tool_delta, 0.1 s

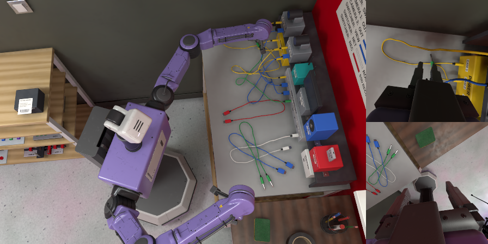R 111 1221 127, 0 100 0, -31 0 -95, 94. L 282 1441 1004, 1 91 41, 100 -1 -1, 22. Base. Camera 1528, -6 93 36, 100 7 0

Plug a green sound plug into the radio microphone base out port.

R500500500 L495511518495497481500 B500500500
